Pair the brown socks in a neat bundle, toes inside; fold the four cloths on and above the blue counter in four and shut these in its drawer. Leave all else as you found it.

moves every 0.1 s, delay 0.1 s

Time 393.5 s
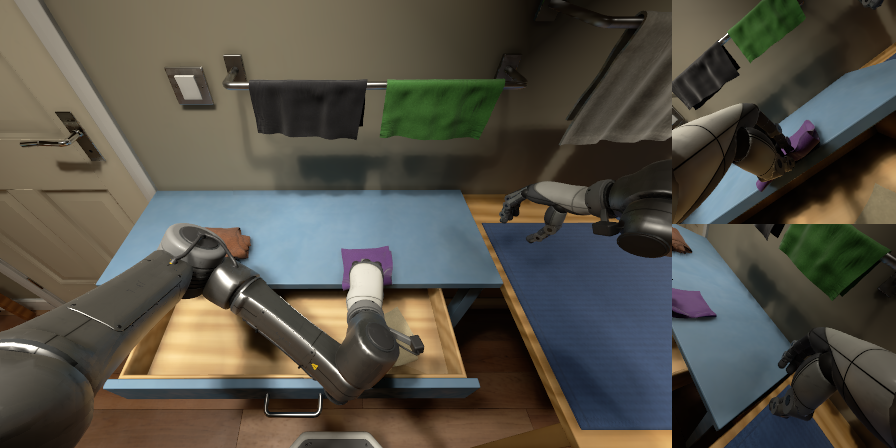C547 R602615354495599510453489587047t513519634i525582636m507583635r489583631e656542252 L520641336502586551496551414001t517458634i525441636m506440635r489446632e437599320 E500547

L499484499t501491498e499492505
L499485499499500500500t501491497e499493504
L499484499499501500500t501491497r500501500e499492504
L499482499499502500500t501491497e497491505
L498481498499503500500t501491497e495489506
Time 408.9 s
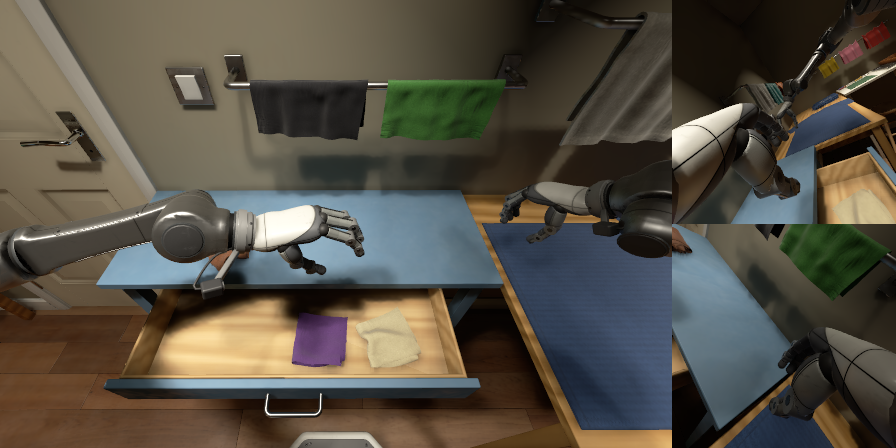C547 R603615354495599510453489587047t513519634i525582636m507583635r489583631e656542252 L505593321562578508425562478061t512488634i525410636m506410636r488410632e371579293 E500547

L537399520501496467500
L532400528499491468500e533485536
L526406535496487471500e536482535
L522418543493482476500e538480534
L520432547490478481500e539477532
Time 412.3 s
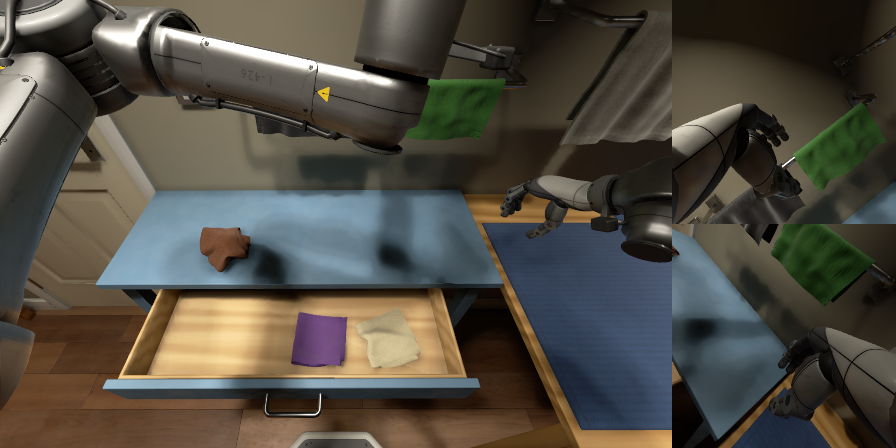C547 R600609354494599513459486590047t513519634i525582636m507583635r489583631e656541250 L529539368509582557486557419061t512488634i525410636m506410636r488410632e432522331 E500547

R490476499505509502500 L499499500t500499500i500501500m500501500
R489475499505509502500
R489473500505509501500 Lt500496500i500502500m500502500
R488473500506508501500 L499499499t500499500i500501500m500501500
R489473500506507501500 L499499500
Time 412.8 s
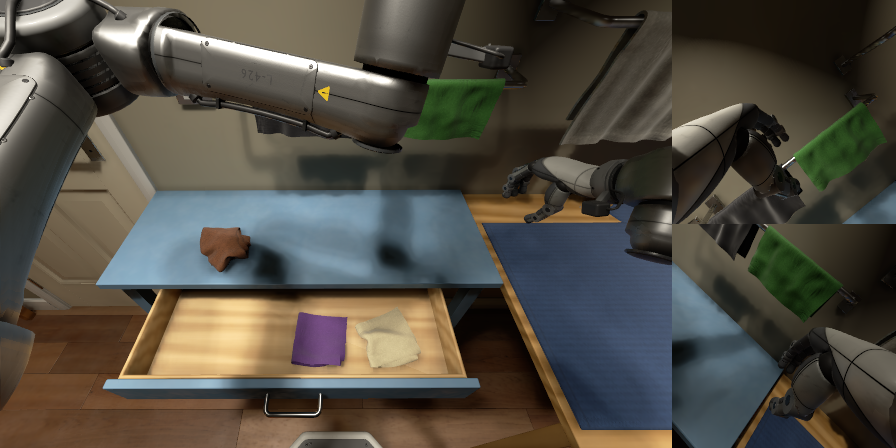C547 R595597355495597523476477594047t513519634i525582636m507583635r489583631e656540249 L529539368509582557486557419059t512486634i525412636m506411636r488410632e432522331 E500547

R490474500506506502500 Lr500501500
R490473500505504502500 L499499500
R491474501505503501500 L499499500
R492475501505502500500 L499499500
R493474502506501501500 L499499500t500499500m500501500r500501500
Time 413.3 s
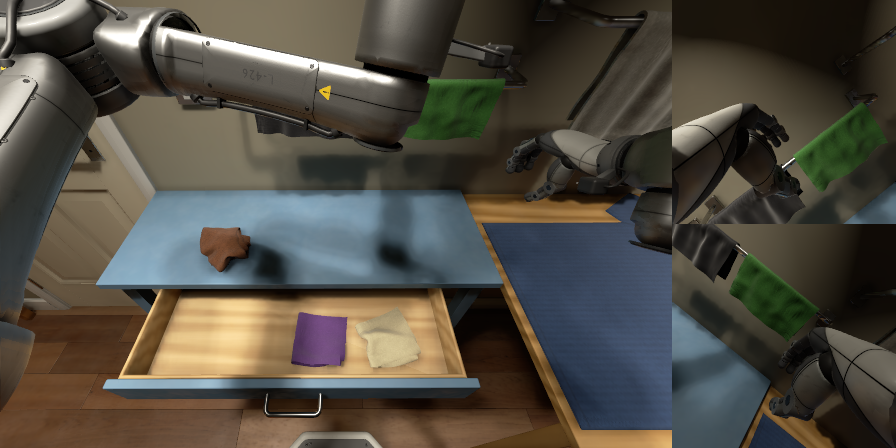C547 R590583356495594533486467593047t513519634i525582636m507583635r489583631e656539249 L529539369509582557486557419058t513486634i525412636m506412636r488411632e433522331 E500547

R493472502506500501500 L499499500
R493471503506500501500 L499499500t500500499
R493470504506500501500 L499499500i500501500
R493470505506500501500i500501500r500501500 L499499501t500499500
R493470506506500501500
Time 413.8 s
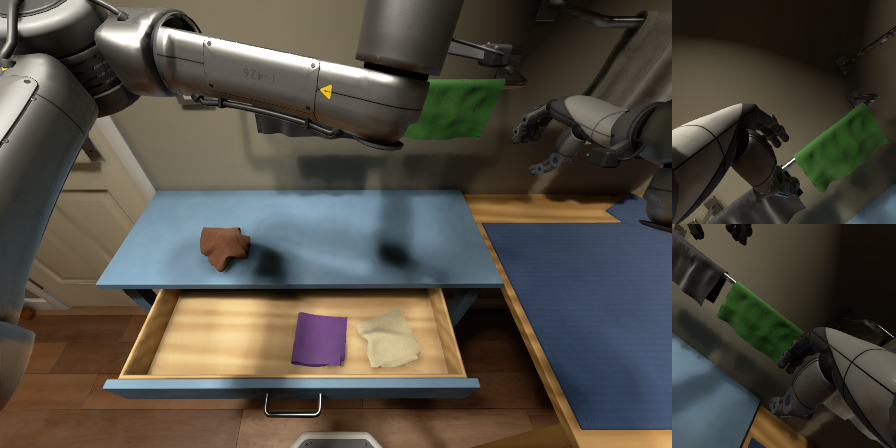C547 R587568359493590543487457589047t513519634i525582636m507583635r489583631e656537250 L530539370509582557486557419057t513486634i525413636m506413636r488412632e433523331 E500547

R494471507507500501500 L499499500r500501500
R494473507507500501500 L500500501m500501500
R494474508506501501500 L500500503
R495477509505501501500 L500500505500499500500i500501500
R495481509505500501500 L500501507m500501500r500501500
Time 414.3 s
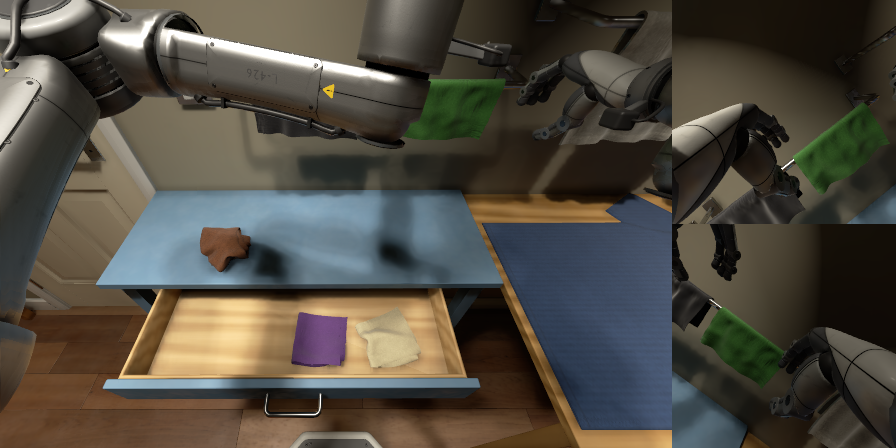C547 R584554364492585552489447584047t513519634i525583636m507583635r489583631e655539255 L530540371509582557486557419055t513484634i525413636m506413636r488413632e433523331 E500547

R495486509505500500500 L500501509i500501500
R495490509504500499500 L501501510
R496493511504501499500 L501502511t500499500i500501500
R496495512504501499500 L501502512500500501500m500501500r500501500
R496497514504500499500e497512516 L502502512t500495499i500503499m500502499
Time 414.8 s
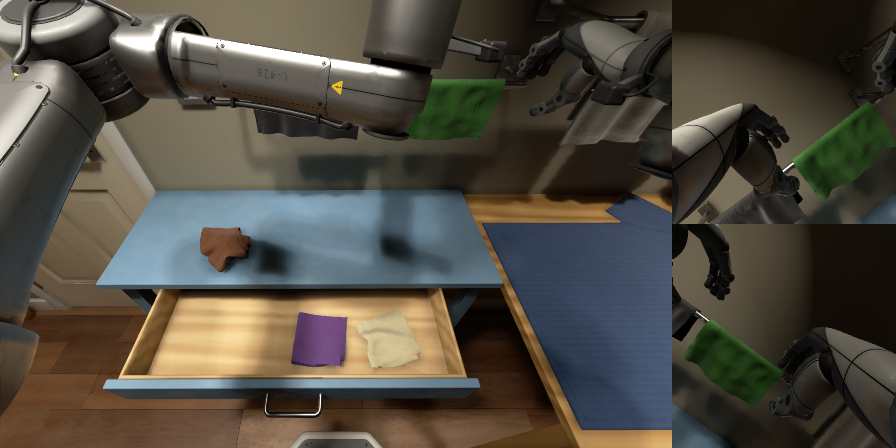C547 R582547370492581559489441580047t513519634i525583636m507583635r489583631e654545263 L531541377509582556487557419054t513484634i525414636m506414636r488414632e434524331 E500547

R497497516503499499500e495512517 L502502512t500499500i500501500m500501500r500501500
R497497518503499499500e494514519 L502502512500499500500e505502501
R497497519503500499500 L501502513t500501500r500501499e505501501
R497497518503500498500 L501501512m500501500e505502501
R497498518503499499500 L501502511501500500500i500501500r500501500e504504501
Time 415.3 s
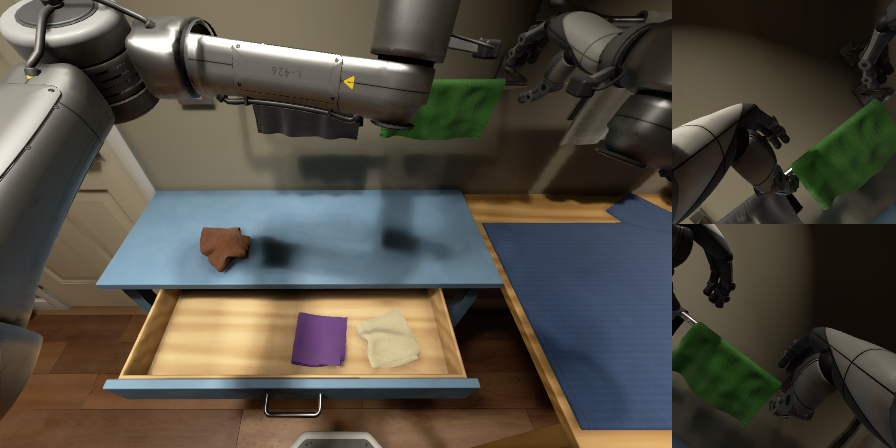C547 R581546379493578563488437577047t513519634i525583636m507583635r489583631e651551272 L532542384507583556487556418051t513483634i525416636m506415636r489415632e436525332 E500547

R497498517503499499500 L501502510t500499500
R497498515 L501501509i500501500m500501500r500501500
R498498512502500499500 L501501507500500500500
R498498509 L500500505
L500500502
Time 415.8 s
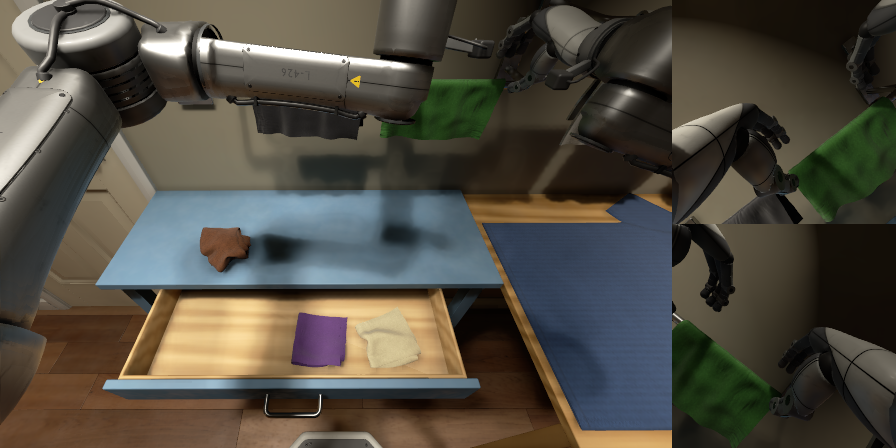C547 R580545388494575566486434574047t513519634i525583636m507583635r489583631e648555279 L534544390507582556487557419049t513482634i525417636m506417636r489416631e438526332 E500547

R499499500 L499499500
hold
hold
R498501500i500499500 L499501500t500499500i500501500m500501500
R499503502t500501500m500499500r500499500 L499503502i500502500r500501500
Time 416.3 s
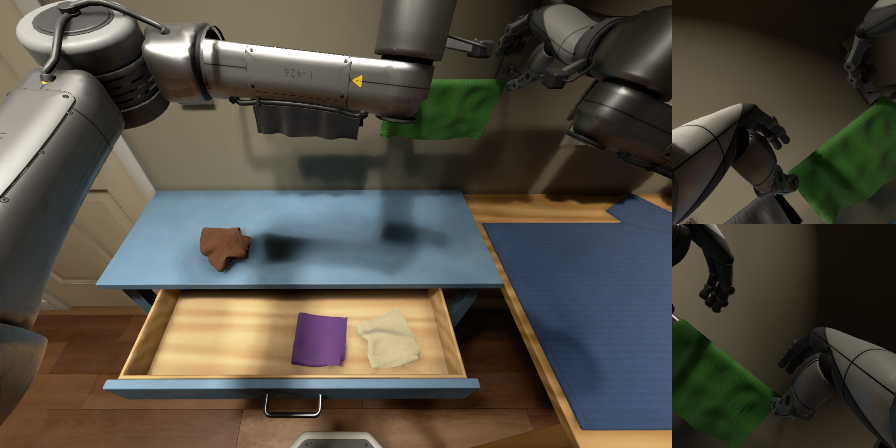C547 R580545390494575566486434574047t513519634i525583636m507583635r489583631e647556280 L534544391507582556487557419049t513482634i525417636m506417636r489416631e438527332 E500547

R499505504 L499506503t500497500i500502500m500501500
R499505505i500499500m500499500 L498507504t500493499i500504499m500502499r500502500
R499506506r500499500 L498507505t500499500i500501500m500501500r500501500
R499507506t500501500i500499500m500499500r500499500 L498508505m500501500r500501500
R498508507501499500500t500504500i500497500r500499500 L499509505
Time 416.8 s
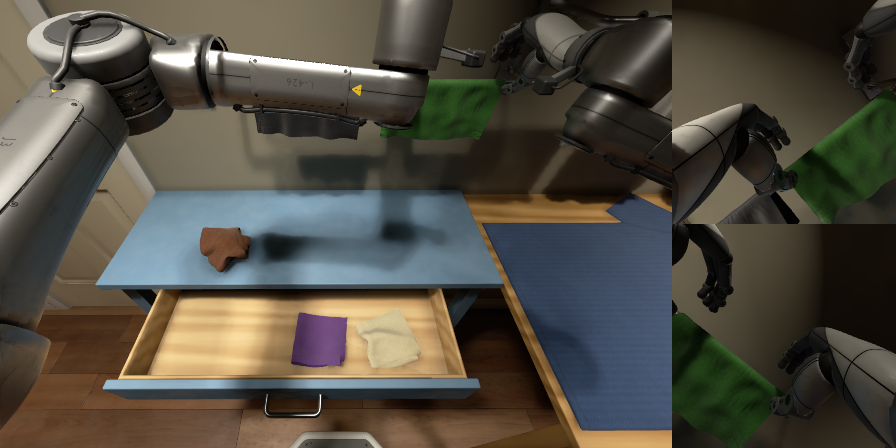C547 R580549393494575566486434574045t514520634i525581636m506581635r489582631e646558282 L534548394507582556487557419042t514478634i525420635m506419635r489418631e438529332 E500547

R498507507t500501500i500499500m500499500r500499500 L499509505i500501500r500501500e503505501
R499508507t500503500i500498500m500498500r500499500 L499509506t500499500m500501500r500501500e503505501
R499508506t500499500m500499500r500499500 L499508506r500501500e503506501
R499507506t500501500i500499500r500499500 L499508505500500500500t500496500i500503500r500501500
R499506506i500499500r500499500 L499508504t500499500i500501500m500501500
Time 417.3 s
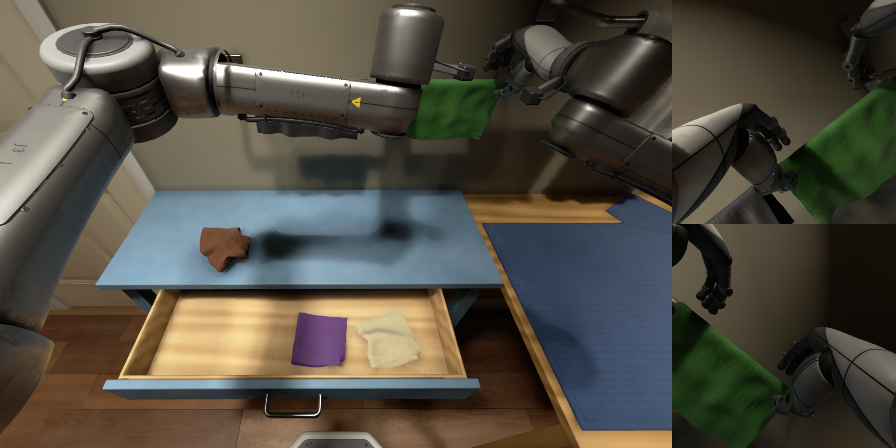C547 R580553397494574566485433573041t514522634i525579636m506579635r489581631e644562284 L534553397506582556487557419042t514478634i525420636m506420635r489419631e438532333 E500547

R499505504m500499500r500499500 L498506503t500498500i500502500r500501500
R499505503r500499500 L498505503t500500501i500500499m500501500r500501500
R499503502r500499500 L499503502t500500501i500500499m500501500r500501500
R499501501r500499500 L499502500t500501500i500499500r500501500
Lt500500499
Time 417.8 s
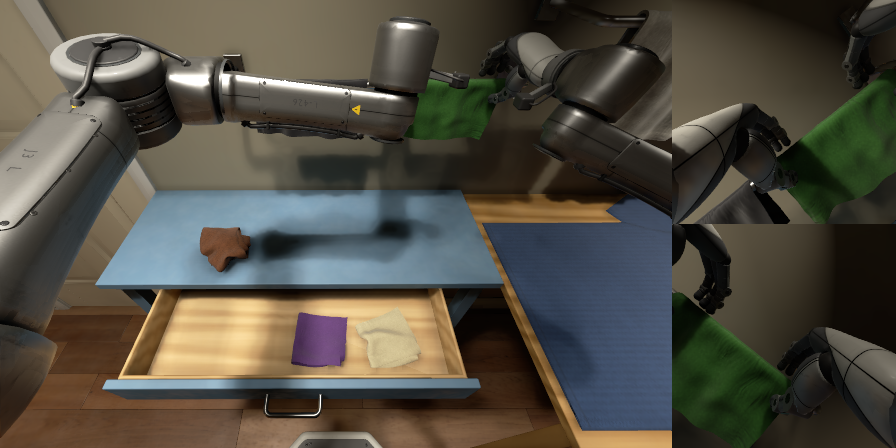C547 R580556400494574566485433573039t514523634i525578636m506579635r489579631e643565285 L534556399506582556487557419039t514477635i525422635m506421635r489421631e439534333 E500547

hold
Rt500502500i500498500m500498500r500499500 L499498499t500498500i500501500m500501500r500501500
Rt500503500m500499500r500498500 Lt500499500i499500500m501500500r500502500
Rt500507499i500496499m500498499r500498500 Lt500495500i500502500m500501500r500502500
Rt500501500i500499500m500499500r500498500 Lt500499500i500501500m500501500r500501500
Rm500499500r500499500 Lt500499500r500501500
Lt500495499i500503500m500502500
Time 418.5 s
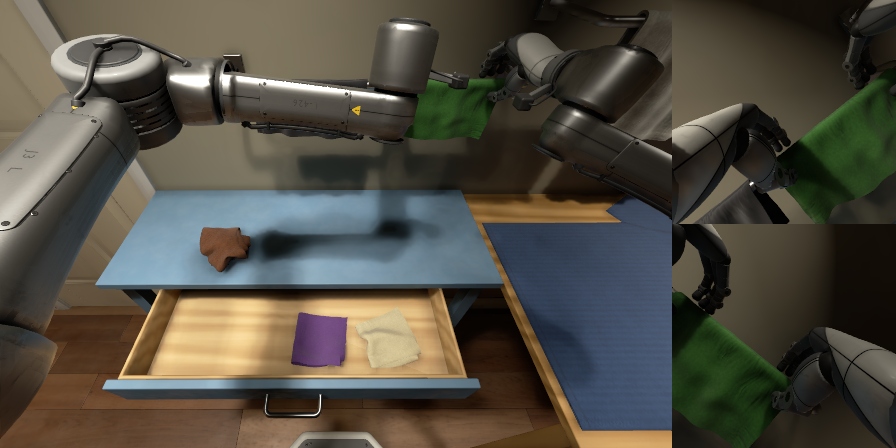C547 R580557400494574566485433573032t515528634i525575635m506576635r489577631e643565285 L534556400506582556487557419035t515474634i525423635m506423635r489423631e439535333 E500547

Rt500501500i500498500m500499500r500499500 Lt500499500i500502500m500503500r500502500
Ri500499500r500496500 Lt500499500i500501500m500501500r500504500
Rt500506499i500496499m500499500r500494500 Lt500495499i500502499m500502499r500505500
Rt500501500i500499500m500498500r500499500 Lt500501500i500499500m500499500r500501500
Rt500503500i500498500m500499500r500498500 Lt500498500i500501500m500501500r500502500
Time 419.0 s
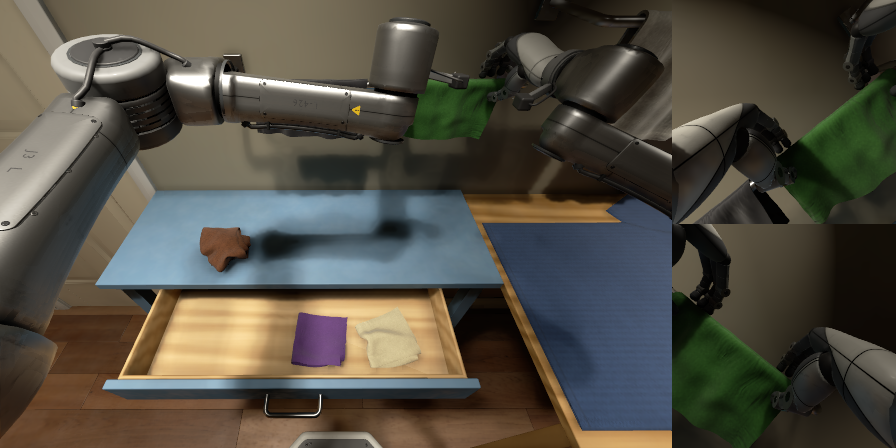C547 R580557400494574566485433573030t515528634i525574635m506575635r489572631e643565285 L534556400506582556487557419029t515471634i525425635m506425635r489427631e439535333 E500547

Rt500499500i500500501r500501500 Lt500502501i500499501m500500501r500500501
Rt500499500r500499500 Lt500500501i500503500m500503500
Rt500503499i500498499m500499500r500496500 Lt500498500i500501500m500501500r500502500
Rt500500501i500499499r500500501 Lt501492498i500504499m500502499r500503499
Rt500499500i500498500m500501500r500501500 Lt500499500i500502500m500502500r500500499
